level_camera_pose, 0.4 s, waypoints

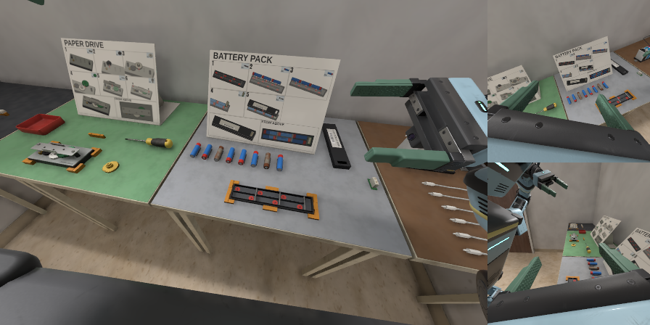R 176 131 197, -98 7 16, 14 -24 96, 110. L -208 -22 213, 36 50 79, 72 38 -57, 110. Base. Camera 430, 0 75 66, 100 0 0
R544533299402507516514476596110 L448495303536550579572538443110 B500500500

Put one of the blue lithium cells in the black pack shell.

B493560477
